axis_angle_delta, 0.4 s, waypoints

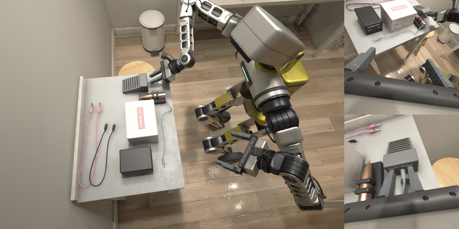R 487 -174 64, 83 -3 -55, -3 -100 0, 28. L 271 284 239, 57 -55 -61, -68 -73 2, 110. Base. Camera 513 424 903, -10 -41 -91, -98 17 3

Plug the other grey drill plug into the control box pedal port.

right position: -0.4 1.2 6.7; rotation: -0.23 0.27 0.94 2.1
left position: 0.0 0.0 0.0
